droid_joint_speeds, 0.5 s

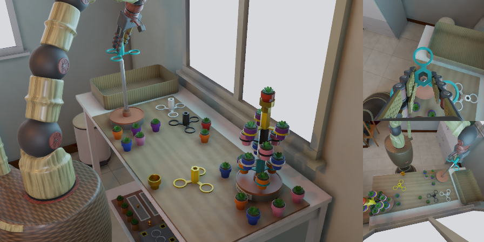R joints -15 26 5 75 31 67 -83, 679 309 416, 2 50 -87, 100 -4 -1, 29. Torso joints 237. Base. Camera -475 -963 992, 68 54 -50, 62 -79 -2

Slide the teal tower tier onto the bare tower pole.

[0.00, 0.01, 0.10, 0.10, 0.05, -0.17, -0.11, 0.82, 0.000, 0.000, 0.000, 0.000]
